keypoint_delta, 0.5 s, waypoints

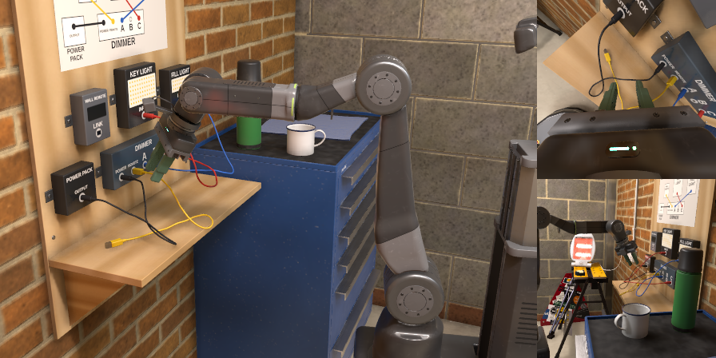R -248 430 1263, -52 85 9, -40 -33 86, 33. Base. Camera 589, 0 33 94, 100 -1 0

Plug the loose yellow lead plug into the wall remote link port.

R477508514518493437509519439
